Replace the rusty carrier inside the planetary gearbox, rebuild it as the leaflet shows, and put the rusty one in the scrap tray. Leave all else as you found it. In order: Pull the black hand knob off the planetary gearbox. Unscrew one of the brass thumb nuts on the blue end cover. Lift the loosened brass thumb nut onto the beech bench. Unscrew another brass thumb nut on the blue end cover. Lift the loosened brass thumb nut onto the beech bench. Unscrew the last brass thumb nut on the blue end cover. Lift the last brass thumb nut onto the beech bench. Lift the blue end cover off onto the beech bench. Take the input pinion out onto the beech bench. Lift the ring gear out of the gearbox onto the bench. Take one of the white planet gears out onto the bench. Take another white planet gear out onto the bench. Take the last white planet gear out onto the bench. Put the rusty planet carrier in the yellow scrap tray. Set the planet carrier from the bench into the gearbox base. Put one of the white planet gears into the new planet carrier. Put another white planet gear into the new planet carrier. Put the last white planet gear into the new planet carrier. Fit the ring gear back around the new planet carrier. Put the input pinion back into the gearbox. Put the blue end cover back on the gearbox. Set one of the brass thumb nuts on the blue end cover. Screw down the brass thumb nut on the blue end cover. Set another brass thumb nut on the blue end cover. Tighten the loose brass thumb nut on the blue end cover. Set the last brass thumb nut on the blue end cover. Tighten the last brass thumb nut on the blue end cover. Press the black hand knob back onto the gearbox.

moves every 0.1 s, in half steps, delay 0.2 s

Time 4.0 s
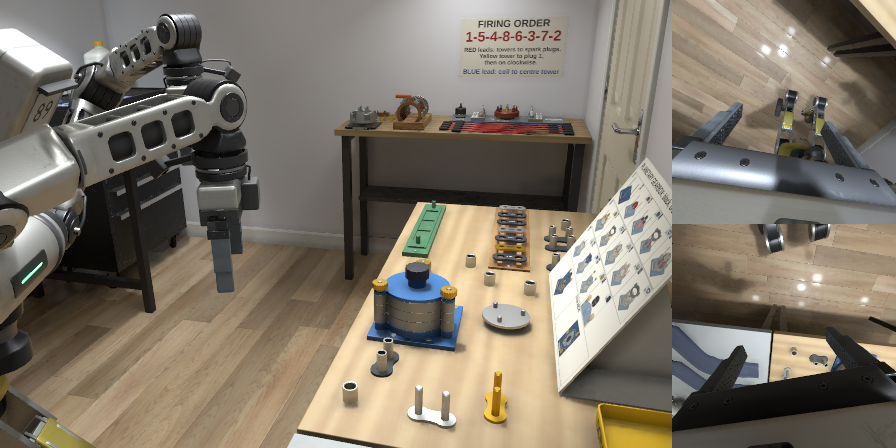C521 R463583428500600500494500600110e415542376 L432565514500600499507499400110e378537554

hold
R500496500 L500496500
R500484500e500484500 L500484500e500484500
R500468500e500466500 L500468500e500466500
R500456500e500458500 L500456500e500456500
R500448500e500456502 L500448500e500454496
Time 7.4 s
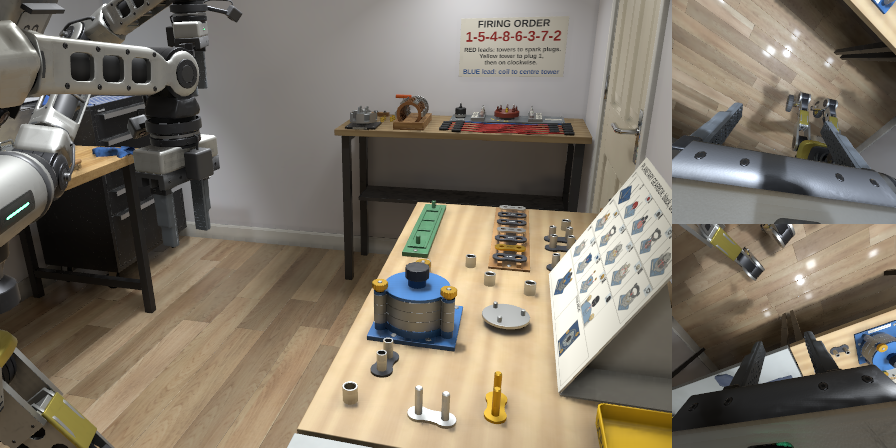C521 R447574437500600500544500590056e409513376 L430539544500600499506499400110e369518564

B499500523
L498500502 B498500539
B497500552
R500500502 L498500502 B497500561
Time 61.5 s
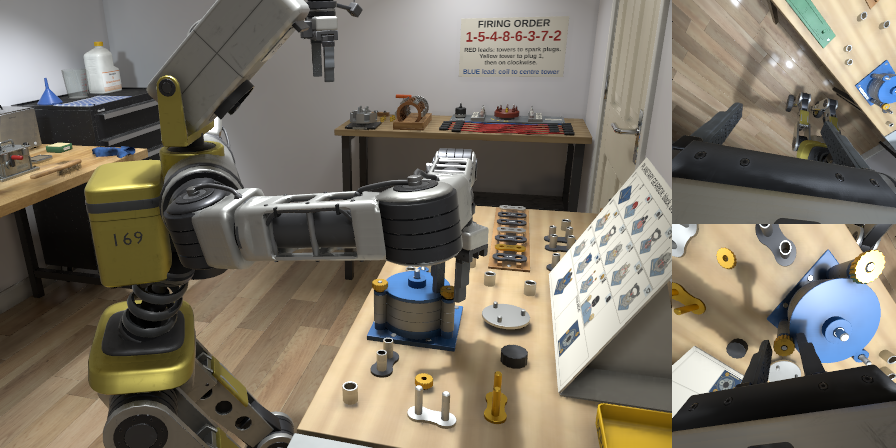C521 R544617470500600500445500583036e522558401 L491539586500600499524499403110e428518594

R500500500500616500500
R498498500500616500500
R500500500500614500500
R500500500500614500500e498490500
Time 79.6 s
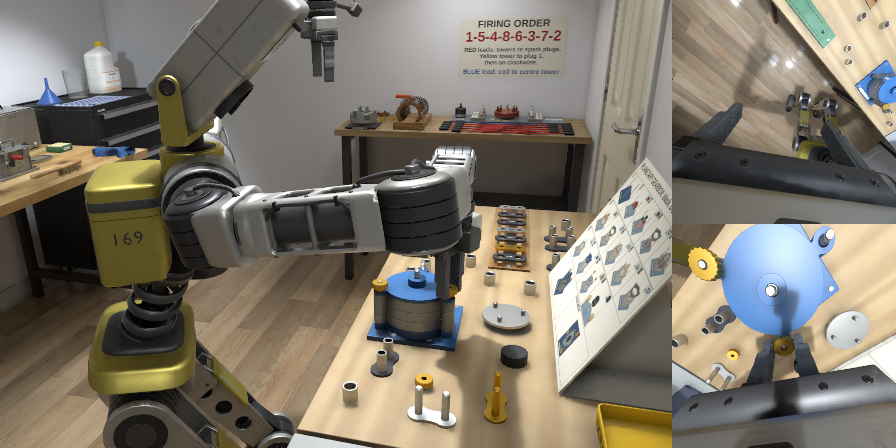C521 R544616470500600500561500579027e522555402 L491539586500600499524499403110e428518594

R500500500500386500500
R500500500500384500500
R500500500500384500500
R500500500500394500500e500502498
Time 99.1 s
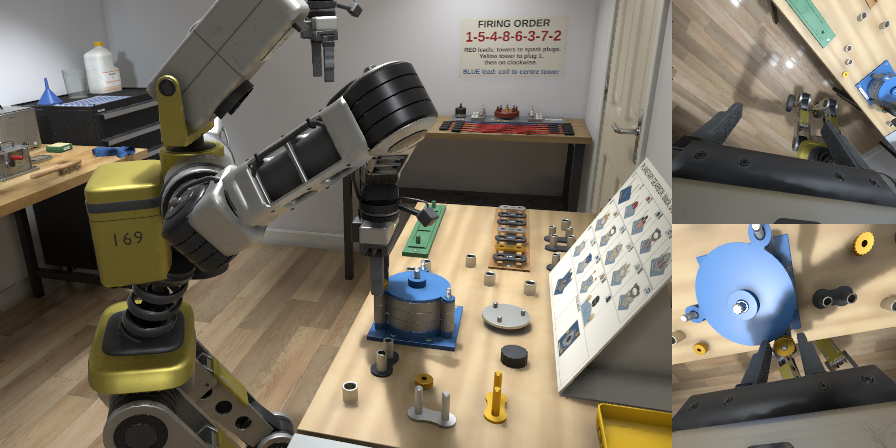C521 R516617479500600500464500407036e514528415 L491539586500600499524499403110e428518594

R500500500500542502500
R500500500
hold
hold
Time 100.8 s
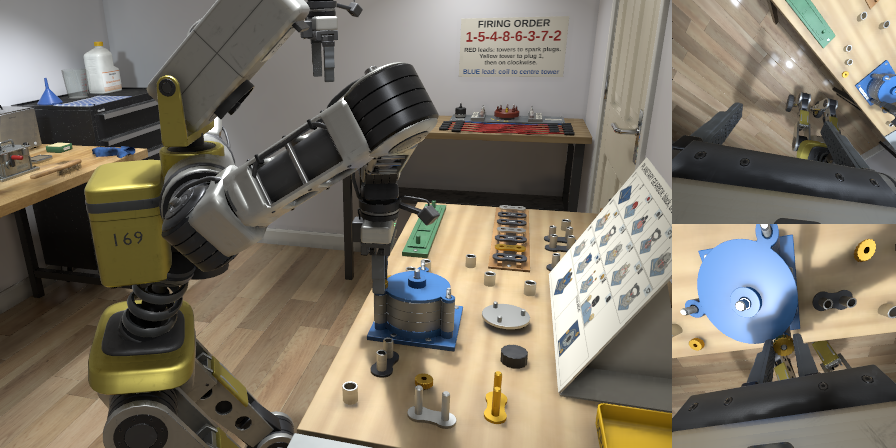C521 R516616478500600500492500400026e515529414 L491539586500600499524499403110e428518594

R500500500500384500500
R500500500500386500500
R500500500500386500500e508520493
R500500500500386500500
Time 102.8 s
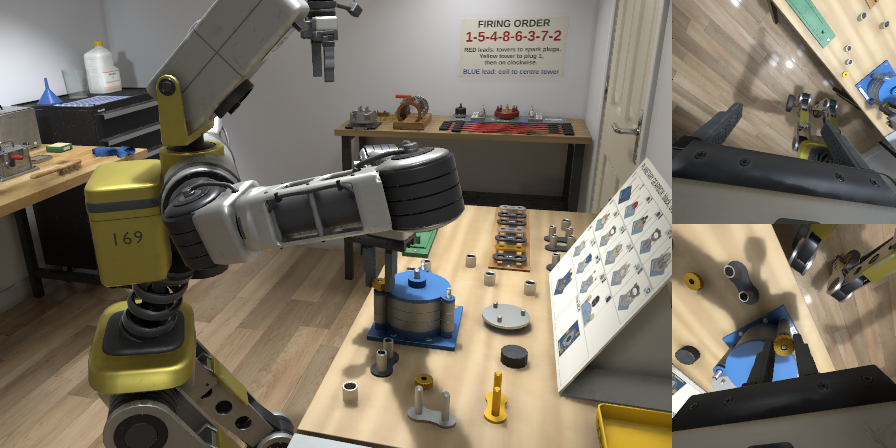C521 R516616479500600500412500547026e523550407 L491539586500600499524499403110e428518594

R500500500500500500500
R500500500500500500510
hold
hold
hold
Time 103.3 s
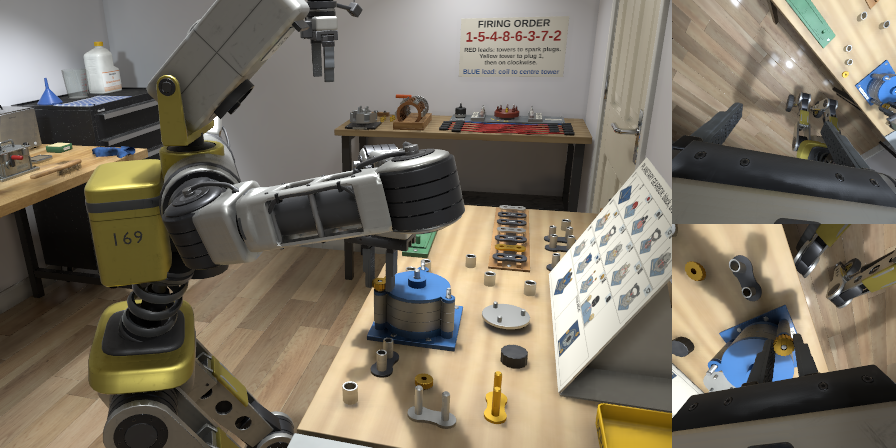C521 R516616479500600500410500544035e523551407 L491539586500600499524499403110e428518594

R500500500500508500500
R500500500500548500500e496488502
R500500500500592500500
R500500500500610500500
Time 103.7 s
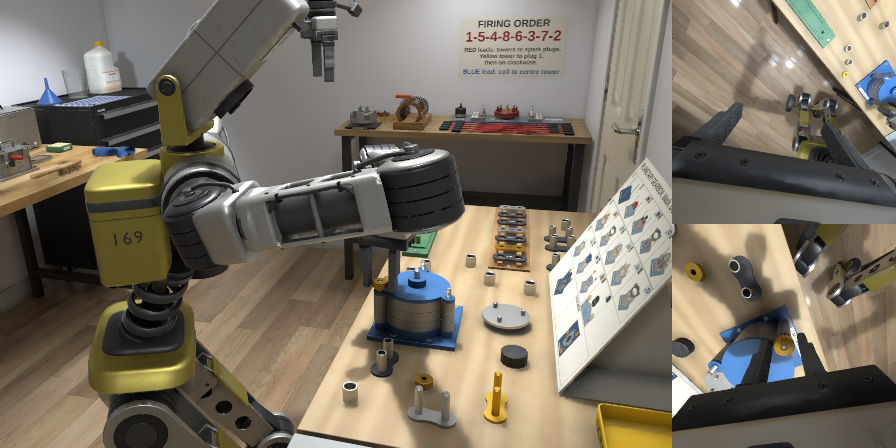C521 R516616479500600500410500545036e523551407 L491539586500600499524499403110e428518594

R500500500500614500500e496484502
R500500500500616500500
R500500500500614500500
R500500500500614500500e496484502
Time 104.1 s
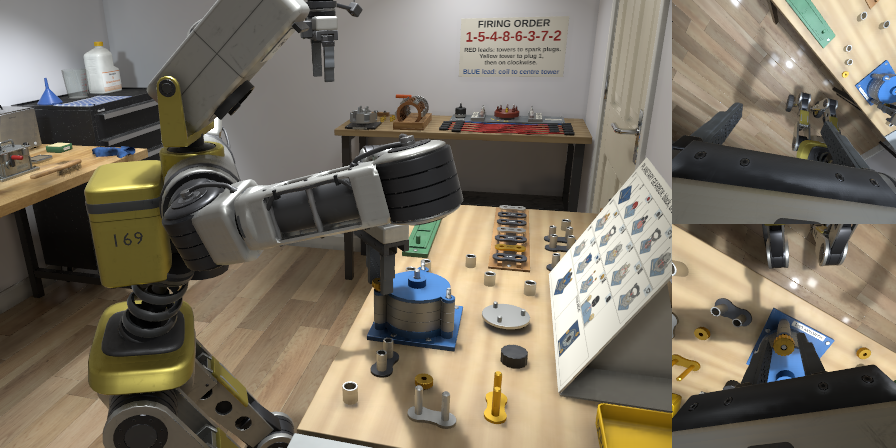C521 R516616479500600500458500591036e522548408 L491539586500600499524499403110e428518594

R500500500500614500500
R500500500500614500500e494480504
R500500500500616500500
R500500500500616500500
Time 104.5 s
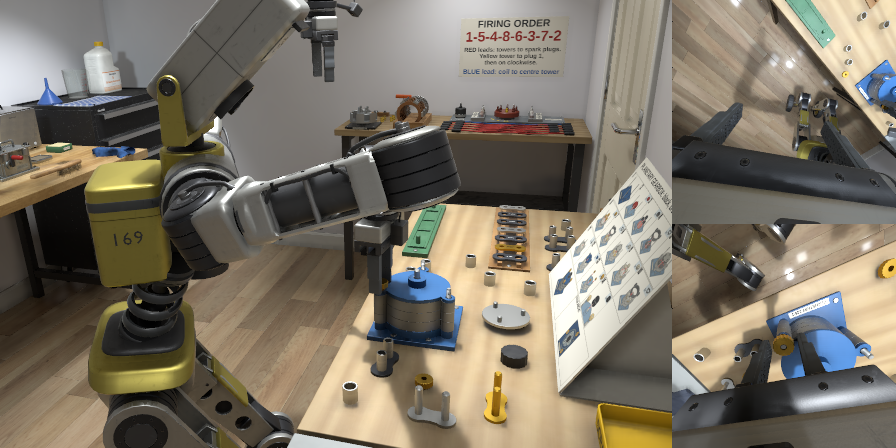C521 R516616479500600500543500590036e521544409 L491539586500600499524499403110e428518594

R500500500500614500500e492480505
R500500500500614500500
R500498500500614500500
R500500500500614500500e492480507
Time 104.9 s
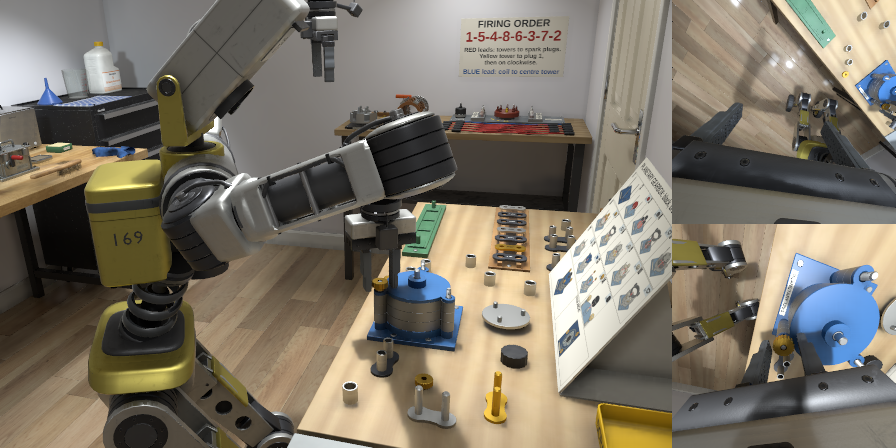C521 R516616478500600500599500514036e520540410 L491539586500600499524499403110e428518594

R500500500500614500500
R500500500500616500500e489474509
R500500500500616500500
R500500500500614500500
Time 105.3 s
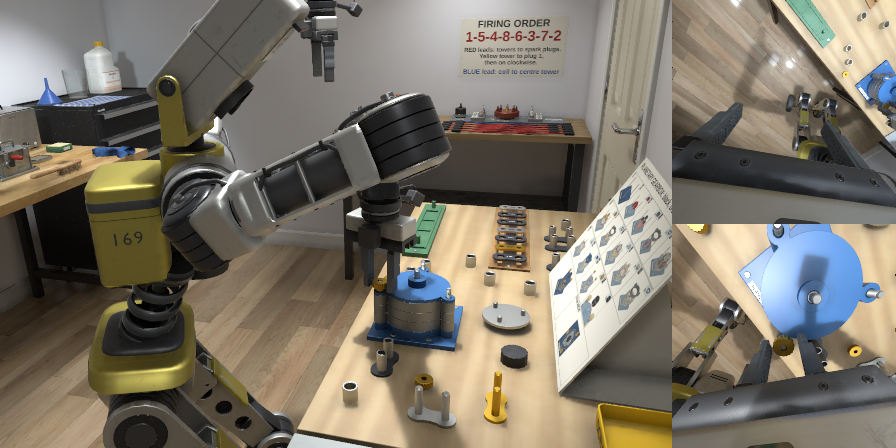C521 R516616478500600500574500433036e518536411 L491539586500600499524499403110e428518594

R500500500500614500500
R498500500500614500500e485470515
R500500500500614500500
R500500500498614500500
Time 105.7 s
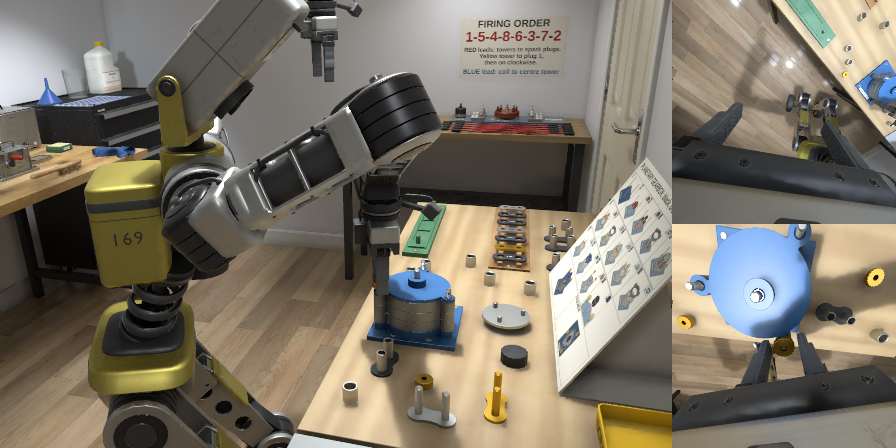C521 R516616478500600500496500400036e516531413 L491539586500600499524499403110e428518594

R500500500500606500500
R500500500500566500500
R500498500500524500500
hold
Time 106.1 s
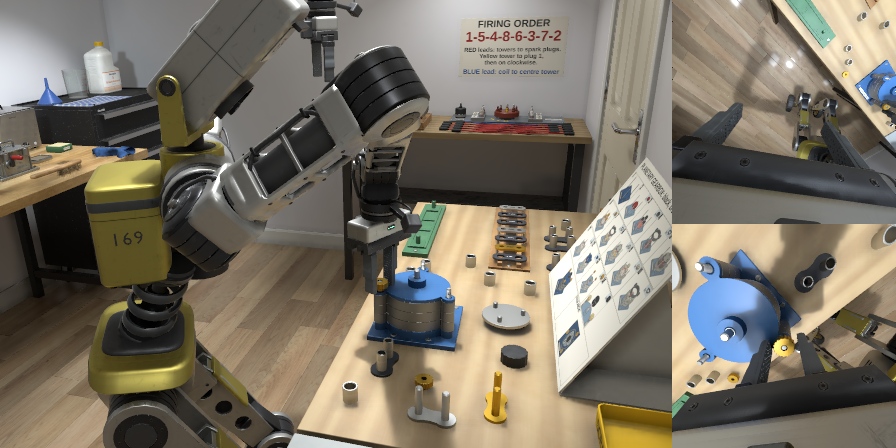C521 R516616478500600500429500430036e512524417 L491539586500600499524499403110e428518594

hold
R500500500500498500464
hold
hold
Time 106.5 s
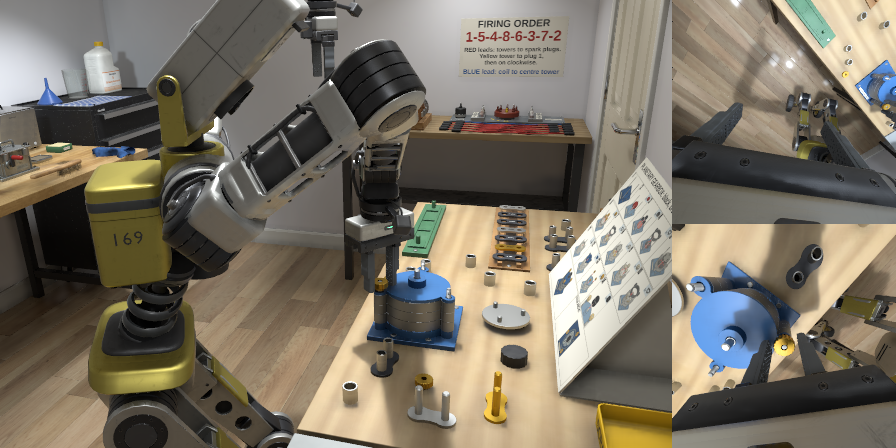C521 R516616478500600500416500446036e512523417 L491539586500600499524499403110e428518594

hold
R500500500500492500500
R500500500500452500500e506508496
R500500500500408500500
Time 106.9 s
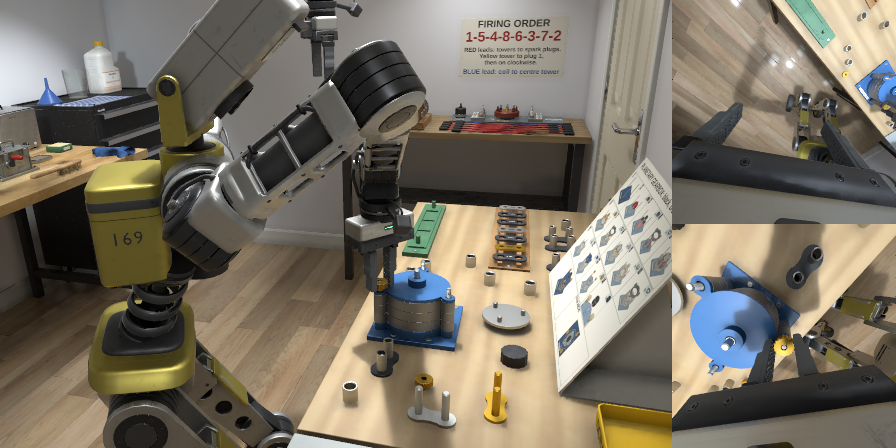C521 R516616478500600500416500445026e512524417 L491539586500600499524499403110e428518594

R500500500500390500500
R500500500500386500500
R500500500500384500500
R500500500500386500500e511524491
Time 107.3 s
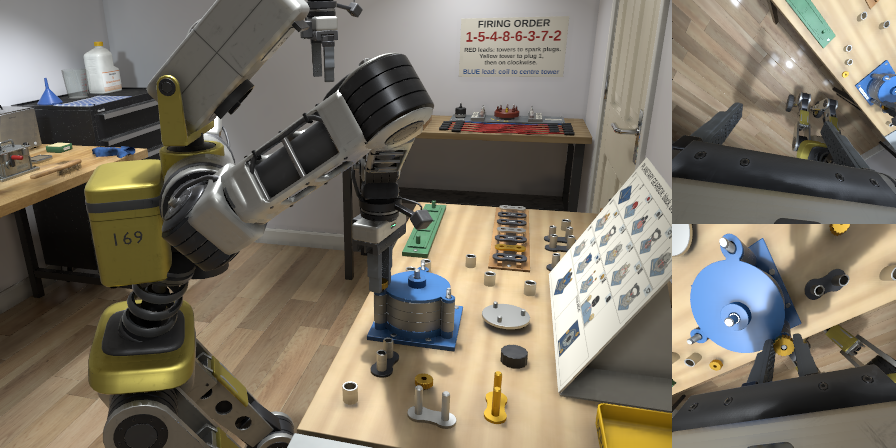C521 R516616478500600500450500413026e514528414 L491539586500600499524499403110e428518594

R500500500500386500500
R500500500500386500500
R500500500500386500500e510522493
R500500500500384500500
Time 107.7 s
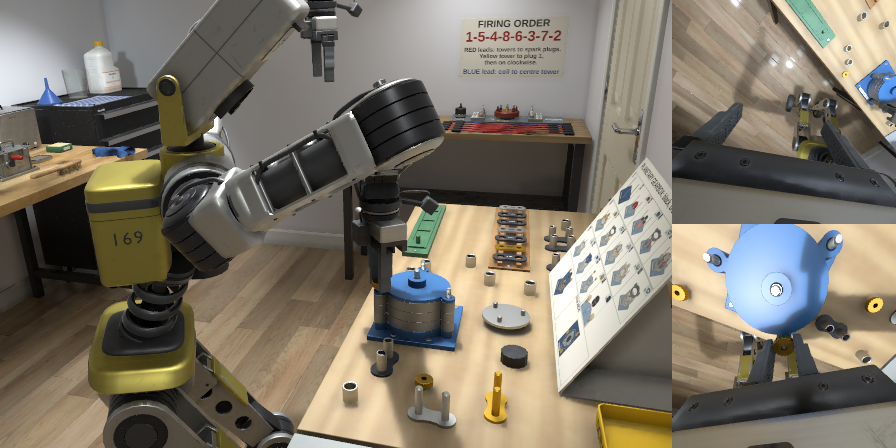C521 R516616479500600500545500410026e517534412 L491539586500600499524499403110e428518594

R500500500500384500500
R500500500500386500500e506518494
R500500500500386500500
R500500500500386500500e506516496
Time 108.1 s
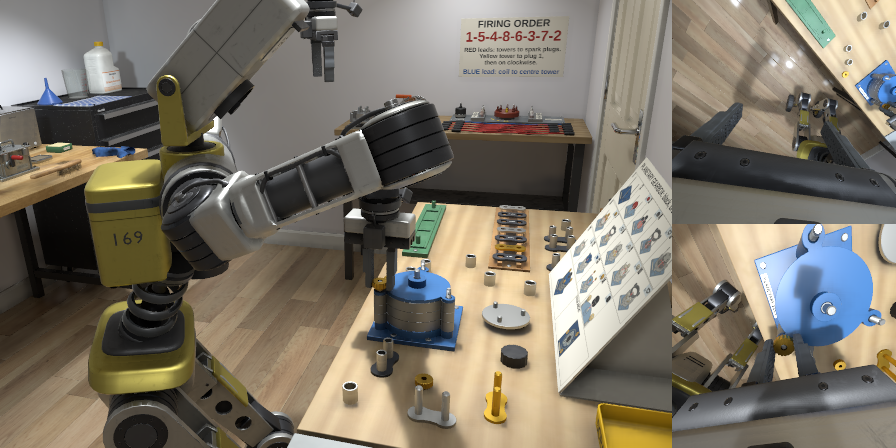C521 R516616479500600500597500477026e519539410 L491539586500600499524499403110e428518594

R500500500500384500500
R500500500500384500500
R500500500500386500500e506518496
R500500500500386500500
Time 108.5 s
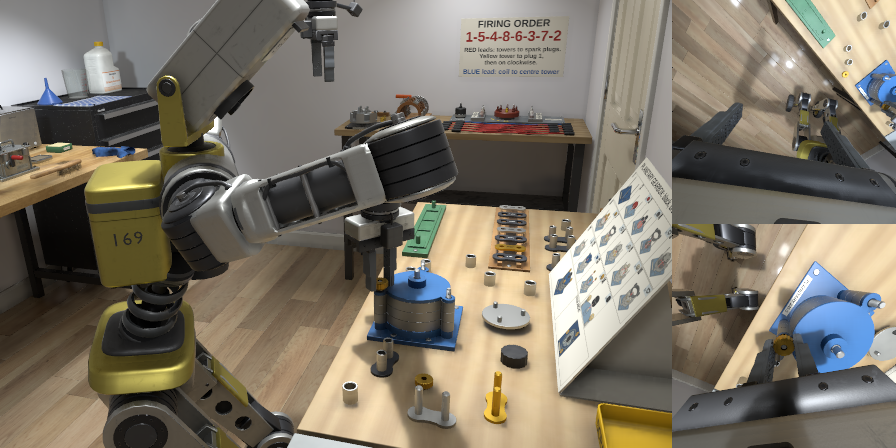C521 R516616479500600500580500560026e521543409 L491539586500600499524499403110e428518594

R500500500500386500500e504512498
R500500500500384500500
R500500500500384500500
R500500500500386500500e502510500
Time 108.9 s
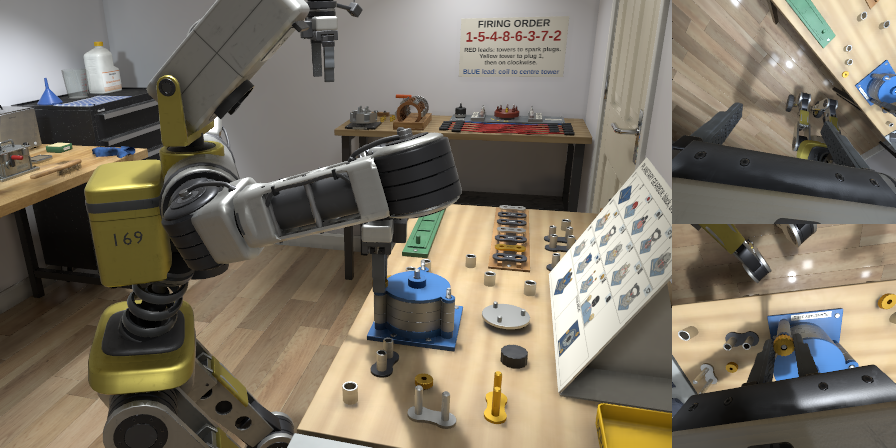C521 R516616478500600500506500600026e522546408 L491539586500600499524499403110e428518594

R500500500500386500500
R500500500500392500500
R500502500500434500500
R500502500500478500500
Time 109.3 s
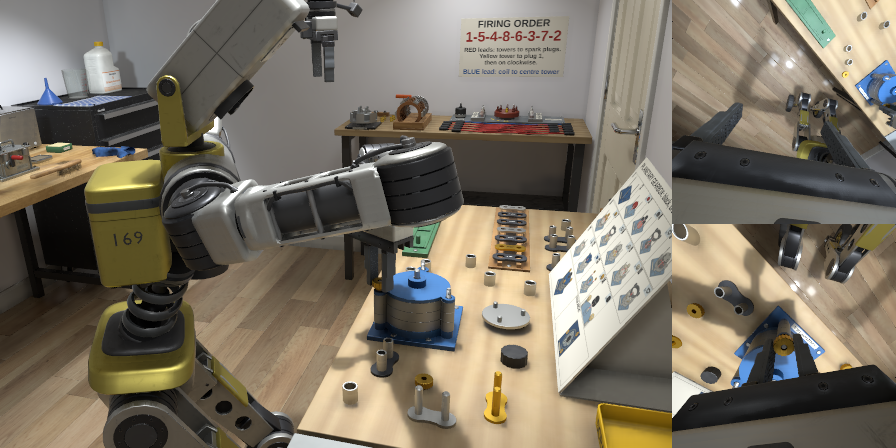C521 R516616478500600500427500568026e523549408 L491539586500600499524499403110e428518594

hold
hold
R500502500500500500510
hold
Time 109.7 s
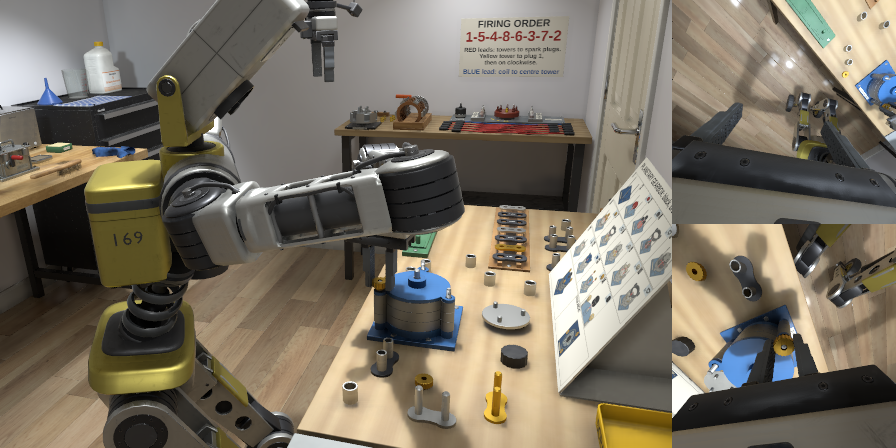C521 R516616478500600500410500544026e523551407 L491539586500600499524499403110e428518594

hold
hold
R500498500500508500500
R500498500500548500500e498490500
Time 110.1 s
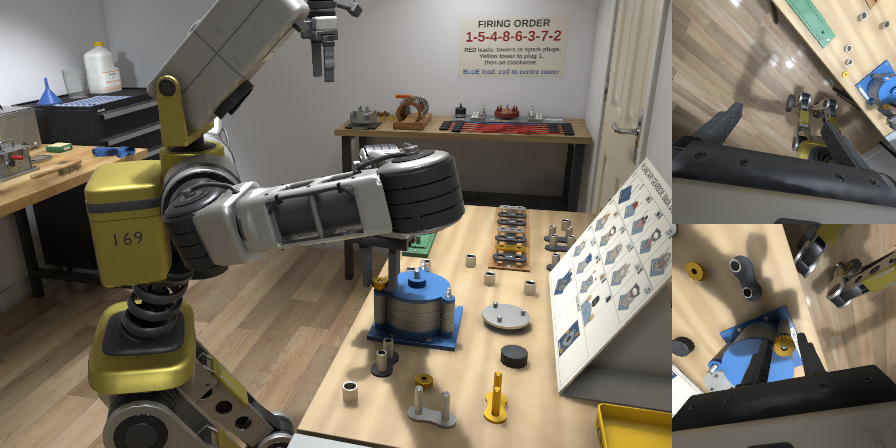C521 R516616478500600500410500544036e523551407 L491539586500600499524499403110e428518594

R500500500500592500500
R500500500500612500500e496484502
R500500500500614500500
R500500502500614500500e496484502
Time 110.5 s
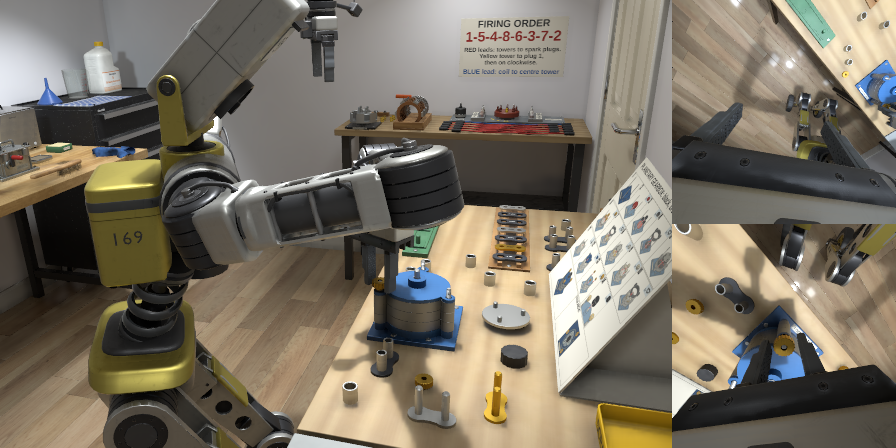C521 R516616478500600500440500580036e523550407 L491539586500600499524499403110e428518594

R500500500500614500500
R500500500500614500500e494482502
R500500500500616500500
R500500500500616500500
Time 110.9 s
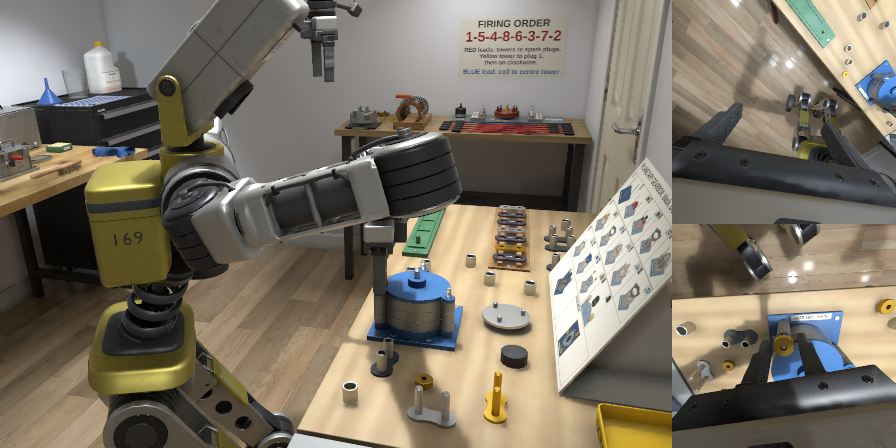C521 R516616479500600500512500599036e522546408 L491539586500600499524499403110e428518594

R500500500500614500500e494482502
R500500500500614500500
R500500500500614500500
R500500500500614500500e492478505
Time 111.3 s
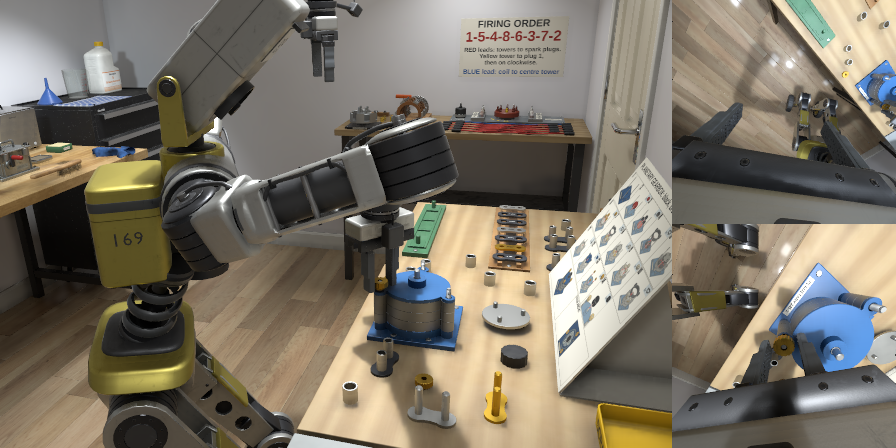C521 R516616478500600500589500545036e521543409 L491539586500600499524499403110e428518594

R500500500500614500500
R500500500500616500500
R500500500500616500500e490476507
R500500500500614500500
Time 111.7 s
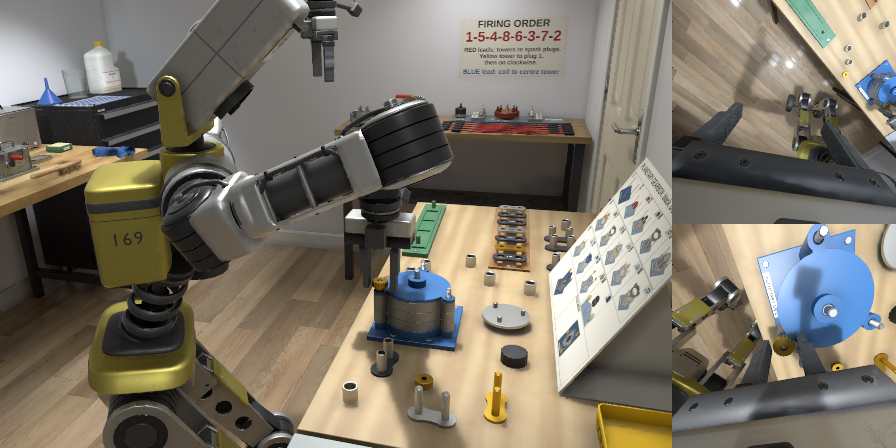C521 R516616479500600500592500461036e519538410 L491539586500600499524499403110e428518594

R500500500500614500500
R500500500500614500500e489474511
R500498500500614500500
R498500500498614500500
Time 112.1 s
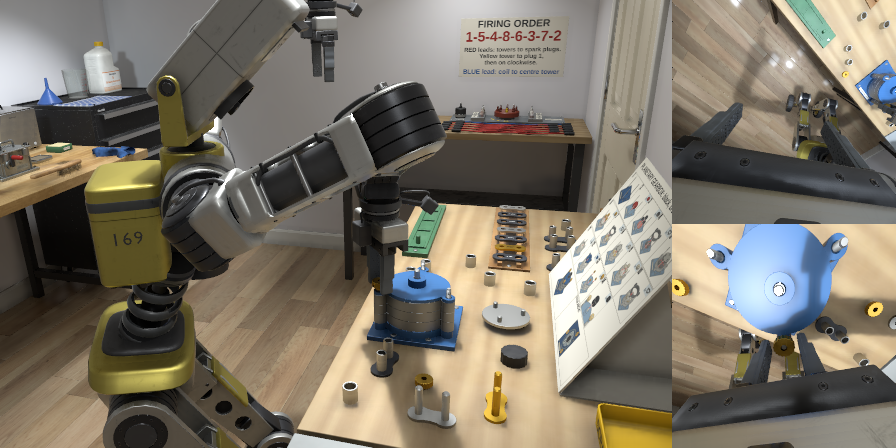C521 R516616478500600500528500404036e517534412 L491539586500600499524499403110e428518594

R500500500498614500500
R502500500500616500500e481468518
R500500500500608500500
R500500500500566500500
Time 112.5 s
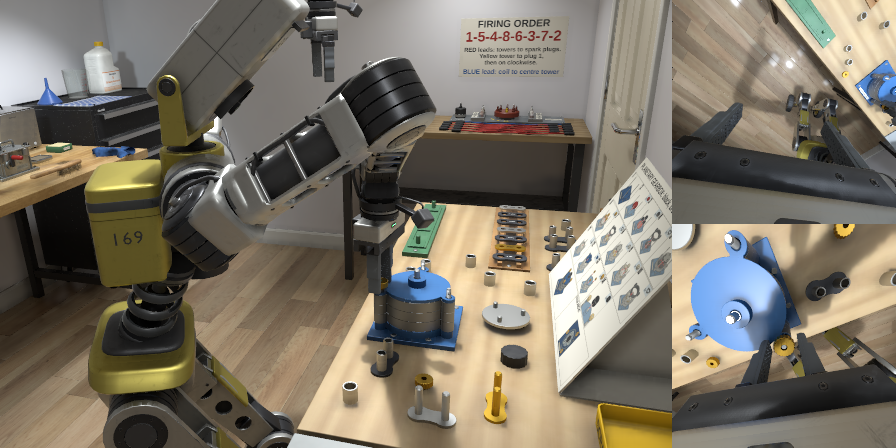C521 R516616479500600500445500417036e514528415 L491539586500600499524499403110e428518594

R500500500
R500500500500502500500
hold
R500500500500500500464
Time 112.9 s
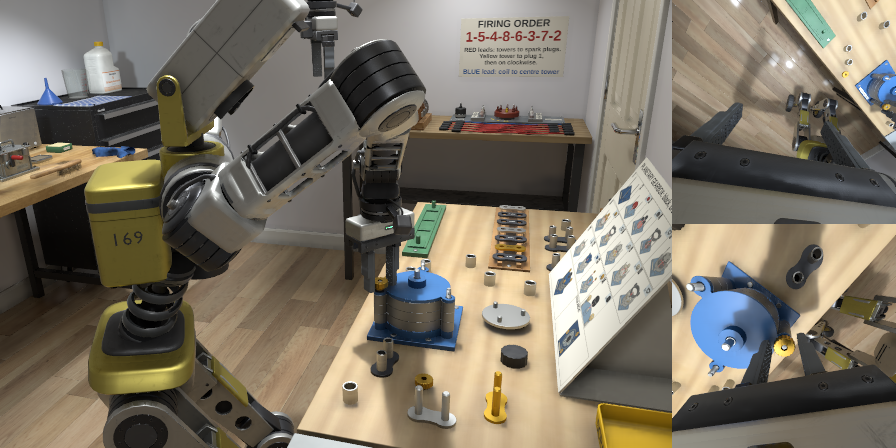C521 R516616478500600500416500445036e512523417 L491539586500600499524499403110e428518594

R500500500
hold
hold
R500500500500492500500
R500500500500450500500
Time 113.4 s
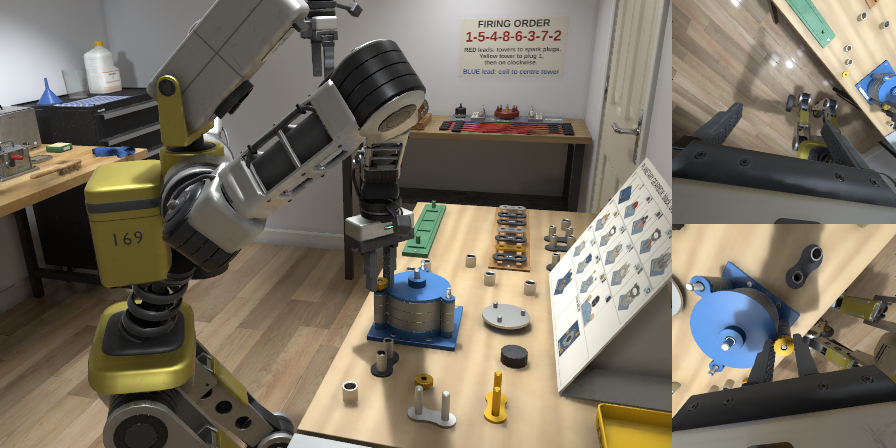C521 R516616478500600500416500445026e512523417 L491539586500600499524499403110e428518594

R500500500500408500500
R500500500500390500500
R500500500500386500500
R500500500500386500500e511522489
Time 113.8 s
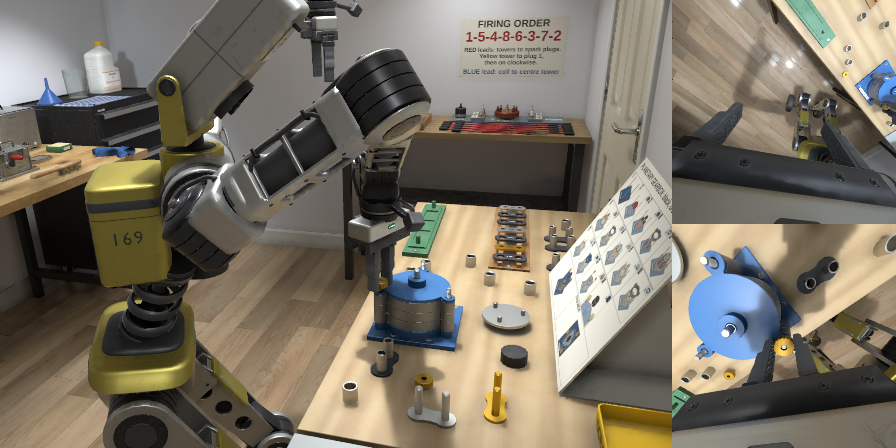C521 R516616478500600500441500419026e514526415 L491539586500600499524499403110e428518594

R500500500500386500500
R500500500500384500500
R500500500500384500500
R500500500500386500500e509520491
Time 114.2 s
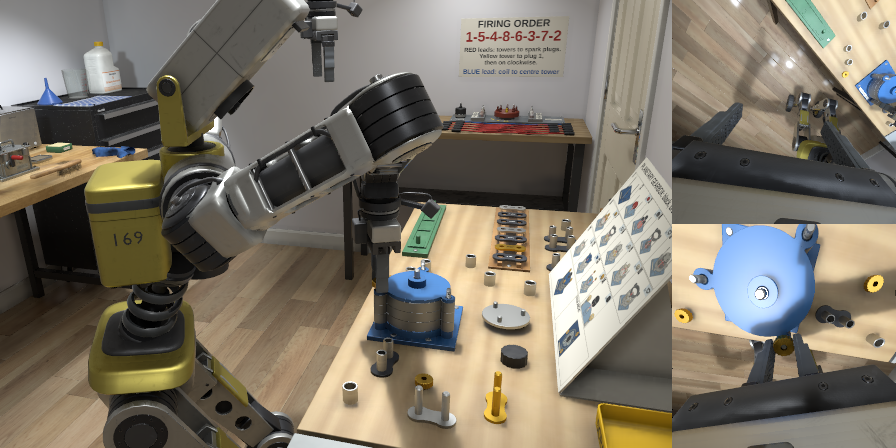C521 R516616478500600500524500403026e517532412 L491539586500600499524499403110e428518594

R500500500500386500500
R500500500500384500500
R500500500500386500500e506518494
R500500500500386500500
